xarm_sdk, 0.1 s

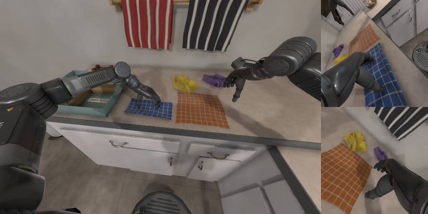R 532 -247 138, 5 0 -100, 100 7 5, 85, tips 15 -3 125, 22 96 126, 4 97 126, -13 97 122, -27 97 106. L 503 139 20, 0 -2 -100, -2 100 -2, 89, tips 15 5 125, 21 -99 125, 4 -98 125, -12 -99 122, -28 -99 105. Base. Head 8 42. Camera 93 11 428, 71 10 -70, 14 -99 -1
right.set_servo_cartesian([531.6, -246.5, 138.3, 176.9, 0.2, 93.7])
right.set_gripper_position(751)
right.move_thumb(14.5, -3.2, 124.7)
right.move_index(21.5, 96.3, 125.5)
right.move_middle(3.8, 97.1, 125.5)
right.move_ring(-12.9, 97.3, 122.0)
right.move_little(-27.3, 96.9, 106.1)
left.set_servo_cartesian([502.9, 139.2, 20.1, -178.7, -0.2, -178.9])
left.set_gripper_position(788)
left.move_thumb(15.4, 5.3, 124.7)
left.move_index(21.3, -98.8, 125.5)
left.move_middle(3.9, -98.5, 125.5)
left.move_ring(-12.4, -99.0, 121.7)
left.move_little(-27.5, -99.3, 105.0)
base.move(0.0, 0.0, 0.0)
head.move(8.0, 41.9)

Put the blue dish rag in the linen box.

right.set_servo_cartesian([531.5, -246.6, 138.3, 176.9, 0.2, 93.7])
right.move_thumb(14.6, -3.1, 124.8)
right.move_index(21.4, 95.8, 125.5)
right.move_middle(3.8, 96.7, 125.5)
right.move_ring(-12.8, 97.5, 122.0)
right.move_little(-27.5, 97.4, 106.3)
left.set_servo_cartesian([502.3, 136.7, 19.1, -178.7, -0.2, -178.9])
left.move_thumb(15.5, 5.2, 124.7)
left.move_index(21.2, -98.9, 125.3)
left.move_middle(4.0, -98.7, 125.5)
left.move_ring(-12.4, -99.2, 121.7)
left.move_little(-27.5, -99.3, 105.2)
base.move(0.0, 0.1, 0.0)
